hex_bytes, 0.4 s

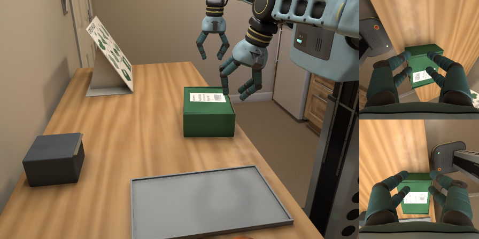R 111 263 1062, -4 100 0, 100 4 -2, 40, tips 19 -28 131, 19 28 131, -19 28 131, -19 -28 131. L 139 276 737, -30 94 14, -95 -31 2, 30, tips 19 23 131, 19 -23 131, -19 -23 131, -19 23 131. Base. Camera 1322, -1 44 90, 100 2 0

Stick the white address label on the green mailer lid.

done
